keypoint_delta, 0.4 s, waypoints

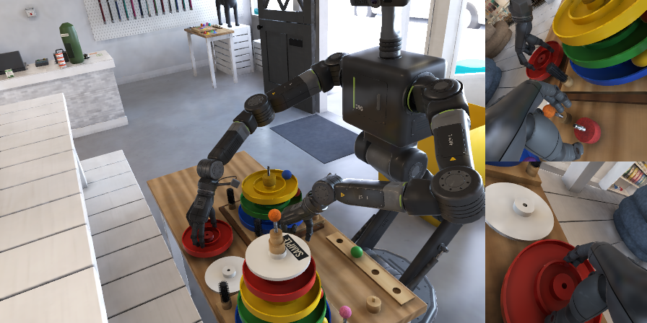R -203 807 987, 0 100 0, -43 0 -90, 83, tips 15 -3 125, 24 95 126, 6 96 125, -10 40 62, -21 39 56. L 86 757 892, 0 100 0, 89 0 -45, 56, tips 15 -11 125, 24 -82 126, 7 -82 125, -10 -40 66, -22 -39 60. Base. Camera 845, -5 48 88, 99 10 0

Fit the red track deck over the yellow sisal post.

R513389507487500490515500511t500522502i499489501m500488499r500501495l500501497 L500500500504500498496500502t500500500i500500500m500499500r500500499l500500500 B500500500
